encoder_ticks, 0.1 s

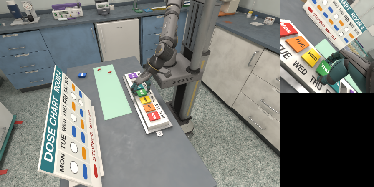R joints -79 12 -21 114 -44 42 89, 351 320 45, 1 -1 -100, 100 0 1, 46, tips 13 10 104, 18 69 106, 3 69 106. Torso joints 497. Base. Camera 523 845 536, -22 -71 -67, -95 32 -2
1154,2189,1810,3348,1552,2525,3056,46,13,10,104,18,69,106,3,69,106,497,0,0,2048

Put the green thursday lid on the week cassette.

1158,2175,1811,3341,1561,2539,3034,69,13,-5,103,18,80,105,3,84,105,497,0,0,2048
